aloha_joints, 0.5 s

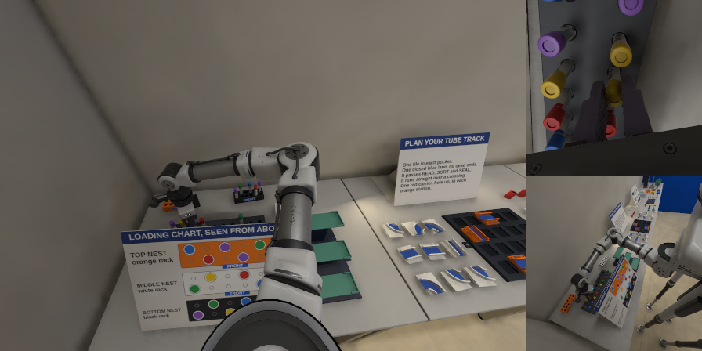R joints 13 98 -103 106 95 -74 147, 619 308 878, -1 2 -100, 83 56 0, 15. Torso joints 667. Base. Camera 253 8 1465, 74 7 -67, 9 -100 0
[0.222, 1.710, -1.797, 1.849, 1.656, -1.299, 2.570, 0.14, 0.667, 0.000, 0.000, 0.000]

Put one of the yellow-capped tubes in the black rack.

[0.259, 1.812, -1.692, 1.824, 1.787, -1.380, 2.520, 0.10, 0.667, 0.000, 0.000, 0.000]
